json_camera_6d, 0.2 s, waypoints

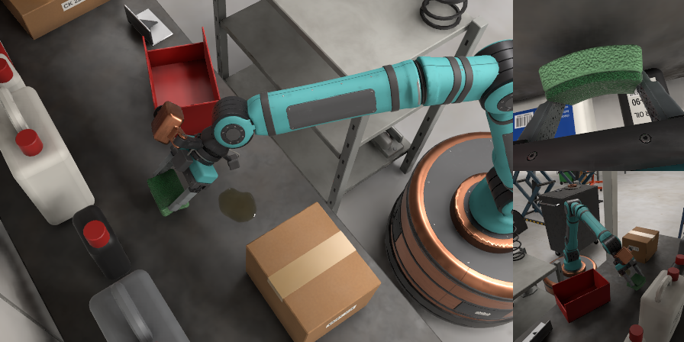R -195 40 1216, -66 62 43, 45 78 -43, 79. Camera 1146, 2 -49 -87
{"arm": {"position": [-0.195, 0.040, 1.216], "rotation": [0.601, 0.089, 0.794, 0.454, 0.781, -0.430], "gripper": 0.079}}

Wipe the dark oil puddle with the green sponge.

{"arm": {"position": [-0.129, 0.057, 1.210], "rotation": [0.649, 0.158, 0.744, 0.324, 0.827, -0.459], "gripper": 0.077}}
